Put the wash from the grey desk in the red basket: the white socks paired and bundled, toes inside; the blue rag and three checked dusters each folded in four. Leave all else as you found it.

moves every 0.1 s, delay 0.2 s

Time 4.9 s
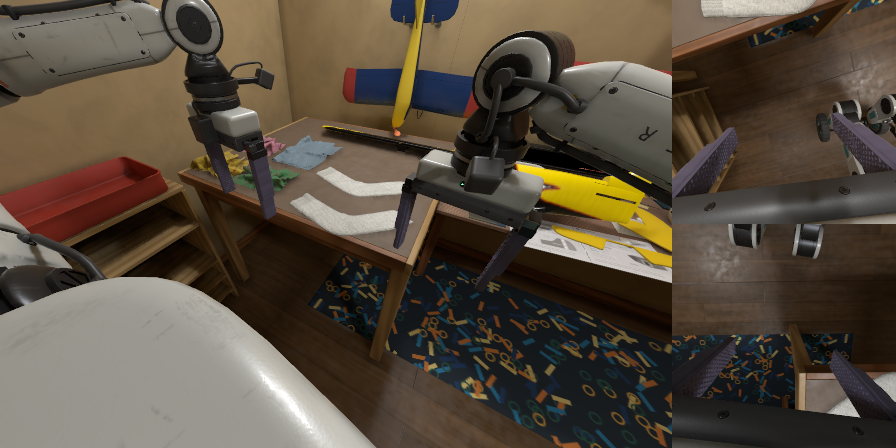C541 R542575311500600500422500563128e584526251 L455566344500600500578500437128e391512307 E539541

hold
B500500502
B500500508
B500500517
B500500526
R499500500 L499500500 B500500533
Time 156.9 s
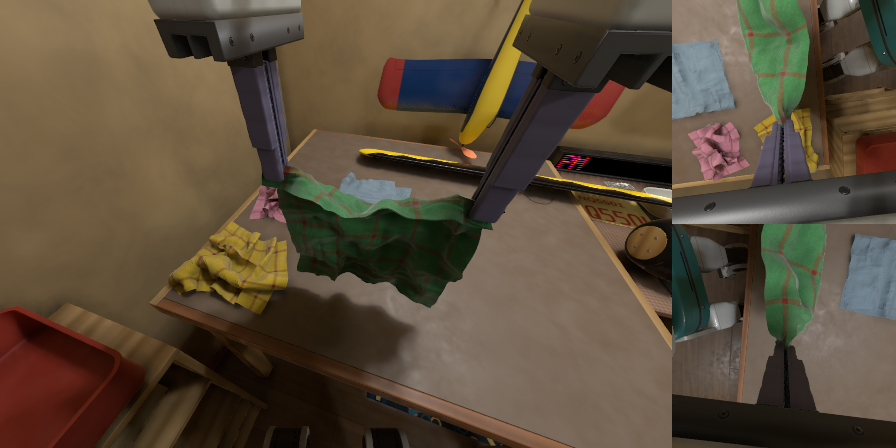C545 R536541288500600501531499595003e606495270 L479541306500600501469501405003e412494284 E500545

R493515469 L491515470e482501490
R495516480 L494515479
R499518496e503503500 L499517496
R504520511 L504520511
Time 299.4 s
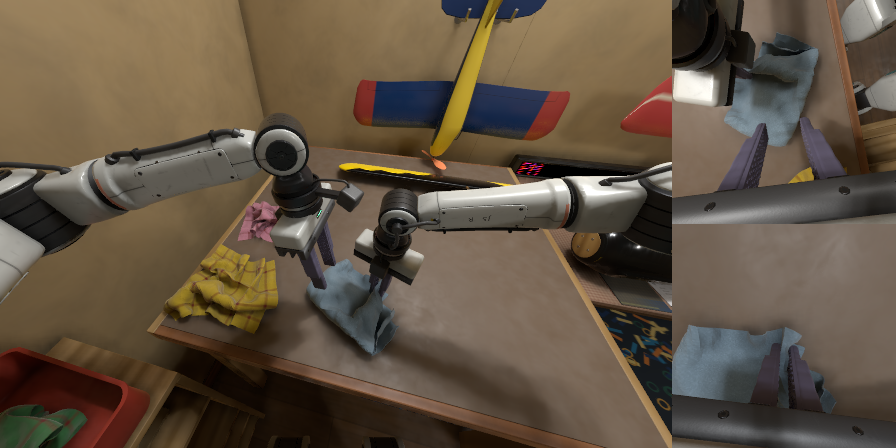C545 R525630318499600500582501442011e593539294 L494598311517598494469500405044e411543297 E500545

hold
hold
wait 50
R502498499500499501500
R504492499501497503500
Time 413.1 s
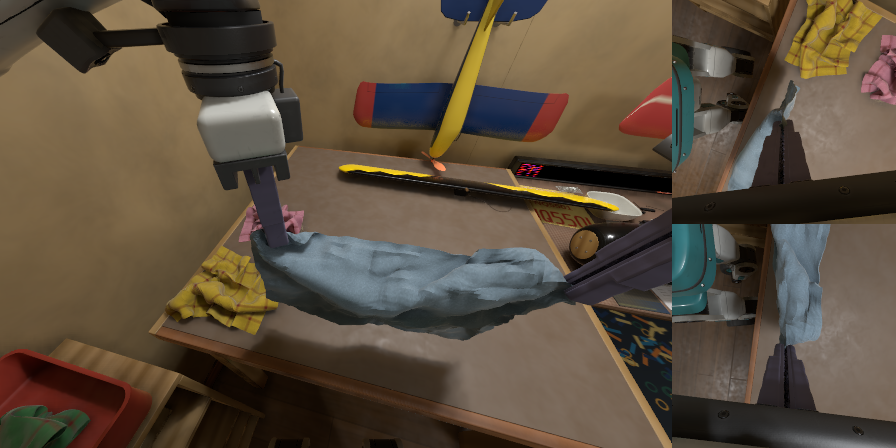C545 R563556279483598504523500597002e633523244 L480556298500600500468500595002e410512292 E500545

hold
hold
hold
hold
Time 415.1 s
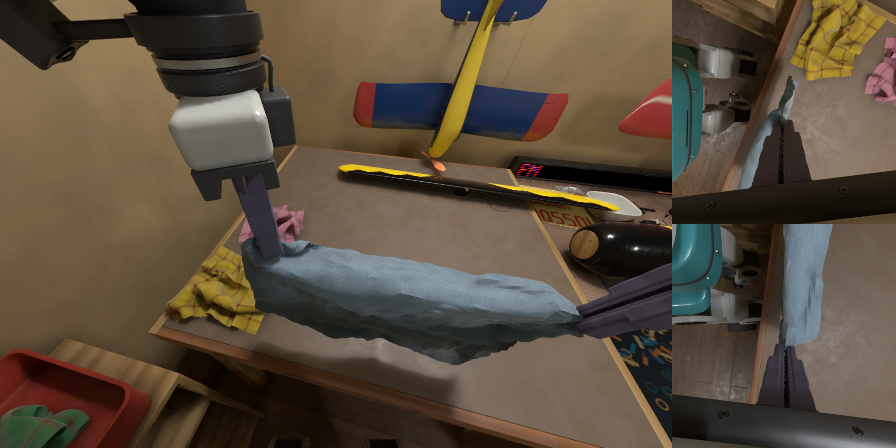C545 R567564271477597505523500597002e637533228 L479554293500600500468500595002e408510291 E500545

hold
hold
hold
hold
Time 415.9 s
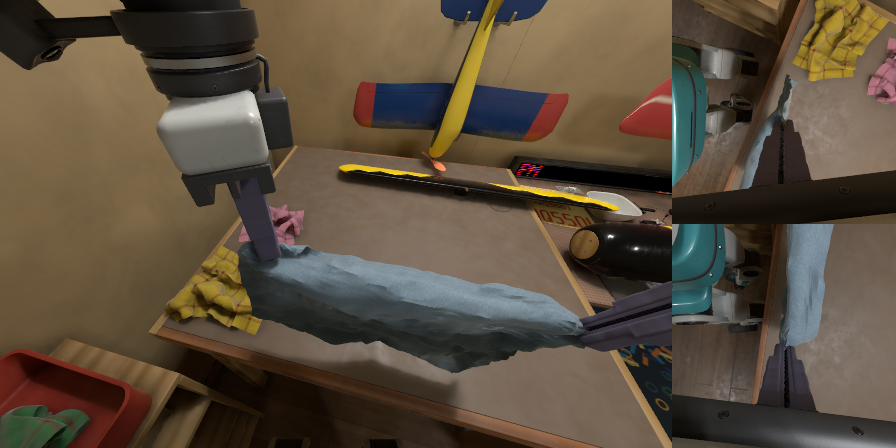C545 R567565271476597505523500597002e637534227 L479554292500600500468500595002e408510291 E500545

hold
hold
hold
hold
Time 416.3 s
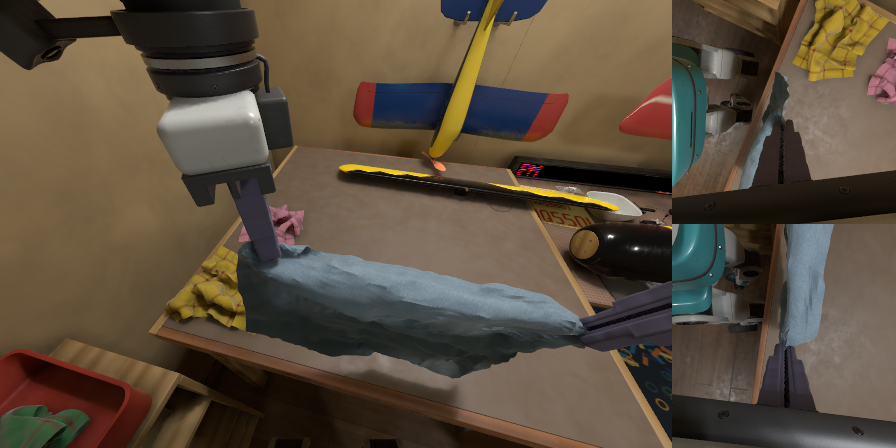C545 R567565271476597505523500597002e637534227 L479554292500600500468500595002e408510291 E500545

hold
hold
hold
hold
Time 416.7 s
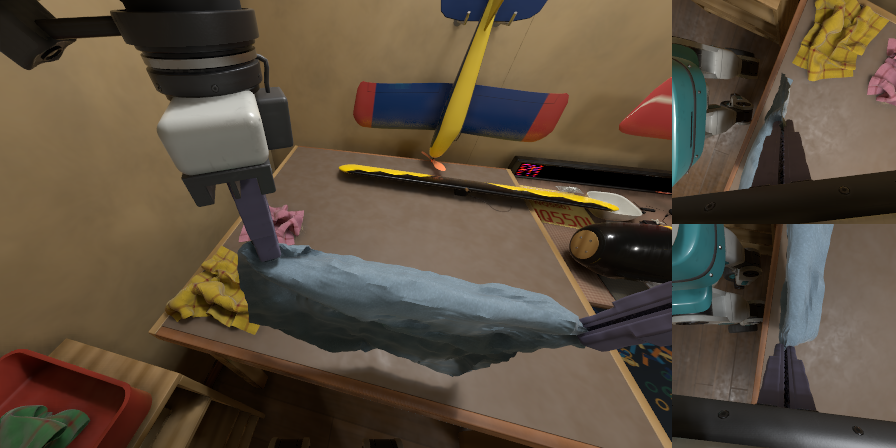C545 R567565271476597505523500597002e637534227 L479554292500600500468500595002e408510291 E500545

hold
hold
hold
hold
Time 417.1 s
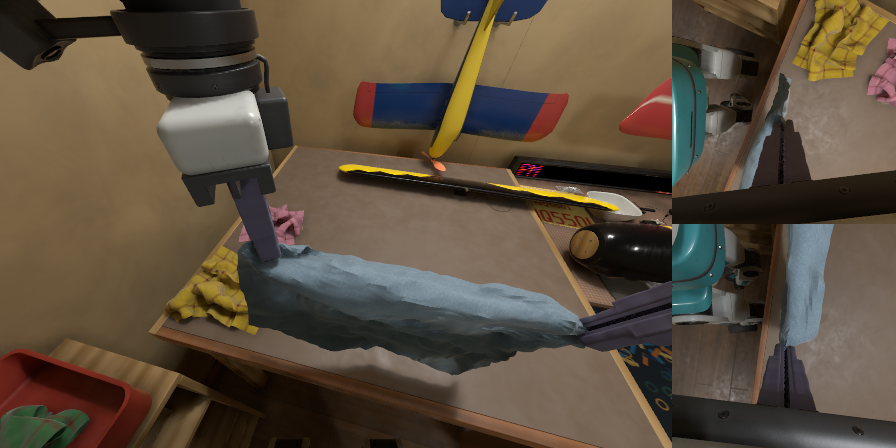C545 R567565271476597505523500597002e637534227 L479554292500600500468500595002e408510291 E500545

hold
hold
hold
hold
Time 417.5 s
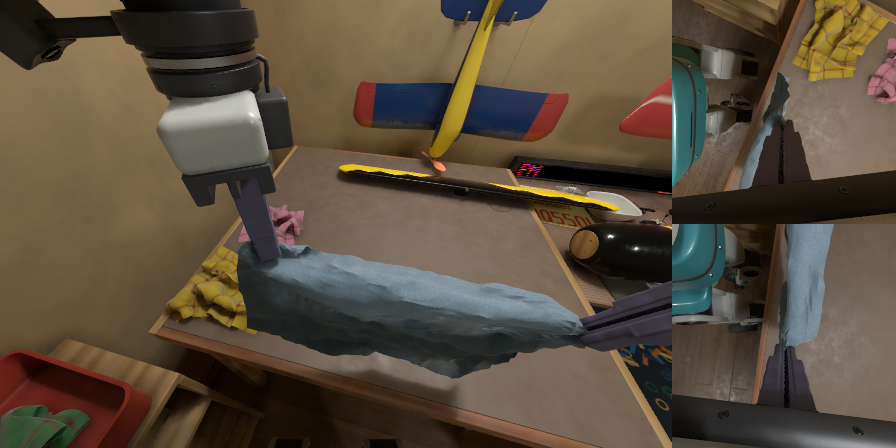C545 R567565271476597505523500597002e637534227 L479554292500600500468500595002e408510291 E500545

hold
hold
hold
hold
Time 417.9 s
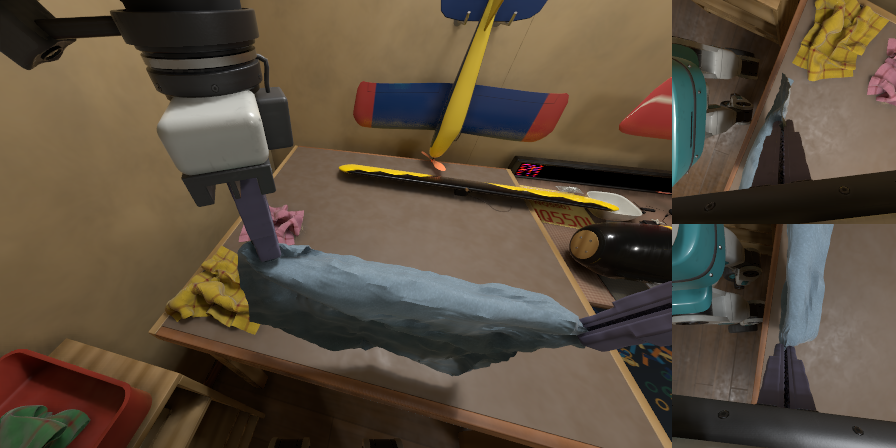C545 R567565271476597505523500597002e637534227 L479554292500600500468500595002e408510291 E500545

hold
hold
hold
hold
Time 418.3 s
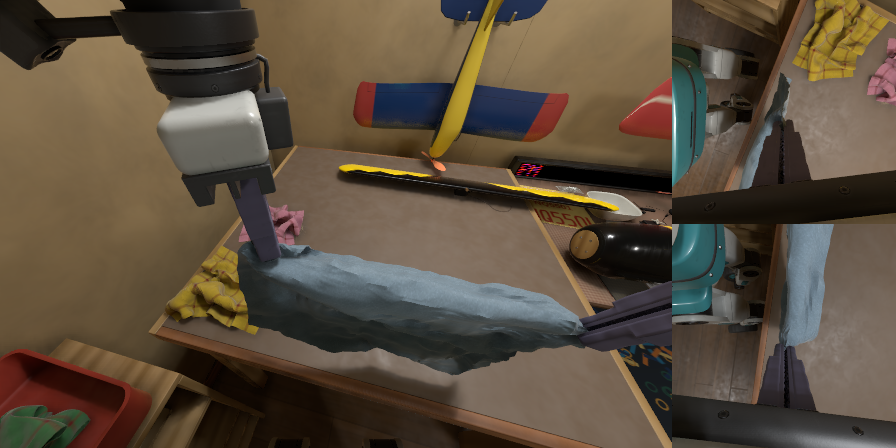C545 R567565271476597505523500597002e637534227 L479554292500600500468500595002e408510291 E500545

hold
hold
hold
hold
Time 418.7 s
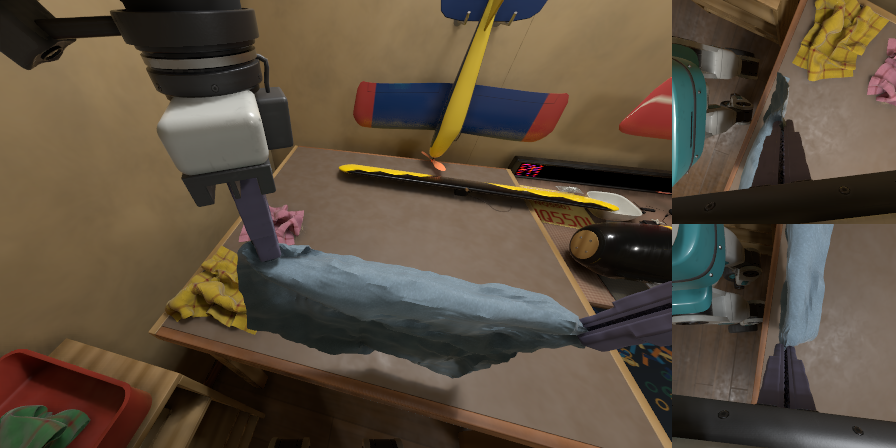C545 R567565271476597505523500597002e637534227 L479554292500600500468500595002e408510291 E500545

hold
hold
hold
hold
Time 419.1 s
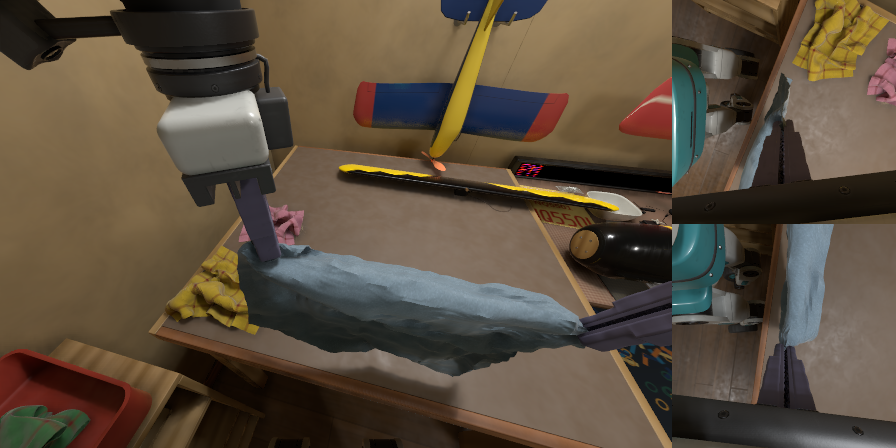C545 R567565271476597505523500597002e637534227 L479554292500600500468500595002e408510291 E500545

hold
R510500500 L509508500
R520500500 L519518499500499500500
R524500502 L523524500500498500500
R523502504 L522527503500497500500
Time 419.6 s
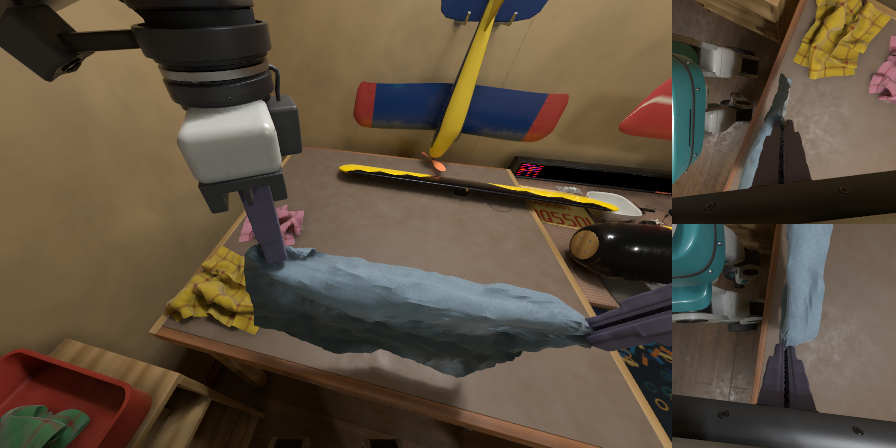C545 R572565271476597505523500597002e637536224 L484558292500600500467500595002e412511293 E500545

R517508510 L516526509500496500500
R512515516 L511525515500495500500e507508505
R509522521 L509524522500494500500e504508504
R508525525 L508522526501494500500e506511505
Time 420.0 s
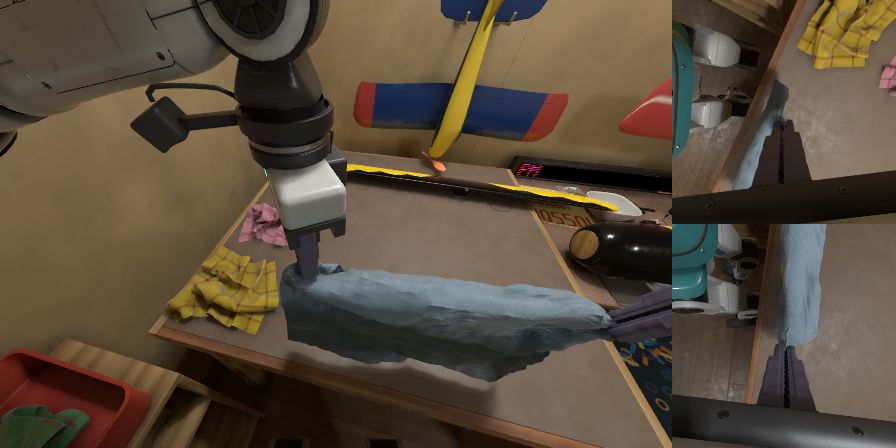C545 R580570276476597505523501597002e637538220 L492571296500600499460500592002e418515296 E500545

R508524527 L508521527501494500500
R507521528 L507520528501494499500
R506519529 L506519529501494499500
R506519530 L506519530500495500500
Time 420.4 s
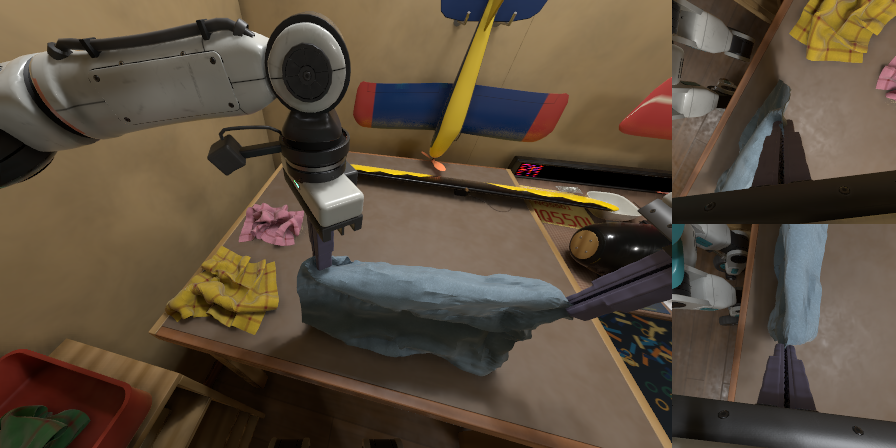C545 R583580288476597505523501597002e637537223 L495580308500600500452500588002e421521298 E500545

R507519530 L507519530500496500500
R507519529 L507519529501496500500
R506519529 L506519529
R506519529 L507519529501498500500e514506503
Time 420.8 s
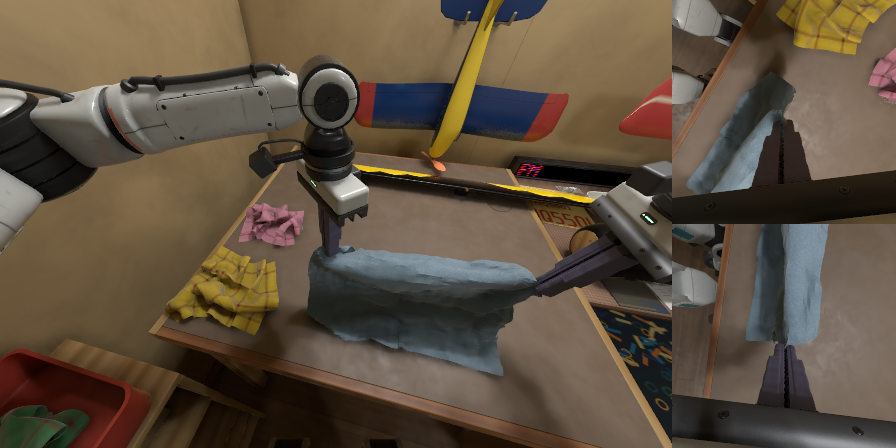C545 R586588299476597505523501597002e637535231 L498588320500600499447501585002e426526300 E500545

R507519529 L507519529501498500500
R506519528e496496519 L506519528501498500500
R506520528e495496519 L506520528501497500500
R506520527e495498519 L507520527501496500500
